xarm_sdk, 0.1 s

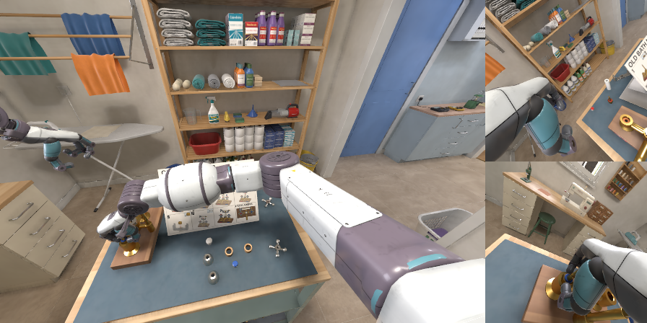R 516 360 106, 1 1 -100, 21 98 1, 11, tips 24 35 134, 26 80 136, 9 54 93. L 721 502 341, 0 0 -100, -92 40 0, 24, tips 24 -28 133, 25 -89 135, 9 -54 92. Base. Camera 122 -17 708, 79 -15 -59, -18 -98 0
right.set_servo_cartesian([516.2, 360.3, 106.5, 179.5, 0.3, 167.9])
right.set_gripper_position(81)
right.move_thumb(24.0, 35.4, 134.4)
right.move_index(25.8, 80.2, 136.0)
right.move_middle(8.9, 54.2, 92.9)
left.set_servo_cartesian([721.2, 501.7, 341.0, 179.8, -0.1, -113.5])
left.set_gripper_position(169)
left.move_thumb(24.0, -27.6, 133.2)
left.move_index(24.8, -89.1, 134.9)
left.move_middle(8.7, -54.2, 92.4)
base.move(0.0, 0.0, 0.0)

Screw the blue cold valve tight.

right.set_servo_cartesian([517.2, 361.1, 106.5, 179.5, -0.2, 167.9])
right.set_gripper_position(0)
right.move_thumb(26.0, 46.4, 127.5)
right.move_index(28.8, 66.2, 128.0)
right.move_middle(8.9, 53.2, 89.2)
left.set_servo_cartesian([721.7, 502.1, 340.6, 179.7, -0.1, -113.5])
left.set_gripper_position(170)
left.move_thumb(23.9, -27.5, 133.2)
left.move_index(24.7, -89.2, 135.0)
left.move_middle(8.7, -54.4, 92.0)
base.move(0.2, 0.2, 0.0)
